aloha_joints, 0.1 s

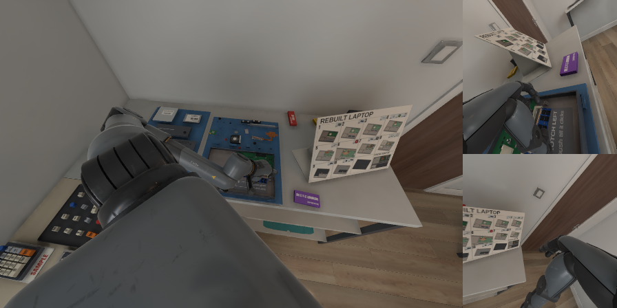R joints 59 74 -26 98 -108 88 -149, 581 -241 430, 0 0 -100, 100 0 0, 96, tips 17 -13 122, 29 106 123, 6 107 125, -18 107 121. L joints 2 72 -58 130 -9 -44 74, 403 186 42, 8 -2 -100, -96 27 -9, 32, tips 17 -14 109, 27 -80 111, 6 -44 75, -13 -40 67. Torso joints 737. Base. Head 48 55. Camera 99 54 661, 39 43 -82, 74 -68 0
[0.027, 1.262, -1.005, 2.268, -0.161, -0.770, 1.300, 0.33, 0.017, -0.014, 0.109, 0.027, -0.080, 0.111, 0.006, -0.044, 0.075, -0.013, -0.040, 0.067, 1.030, 1.298, -0.457, 1.714, -1.878, 1.529, -2.593, 1.00, 0.017, -0.013, 0.122, 0.029, 0.106, 0.123, 0.006, 0.107, 0.125, -0.018, 0.107, 0.121, 0.737, 0.000, 0.000, 0.000, 0.829, 0.954]

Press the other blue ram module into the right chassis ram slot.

[-0.040, 1.132, -0.966, 2.257, -0.273, -0.983, 1.434, 0.33, 0.017, -0.014, 0.110, 0.027, -0.080, 0.111, 0.006, -0.044, 0.074, -0.013, -0.040, 0.067, 1.030, 1.299, -0.457, 1.713, -1.878, 1.528, -2.593, 1.00, 0.017, -0.013, 0.122, 0.029, 0.106, 0.124, 0.006, 0.107, 0.125, -0.018, 0.107, 0.121, 0.737, 0.000, 0.000, 0.000, 0.828, 0.954]
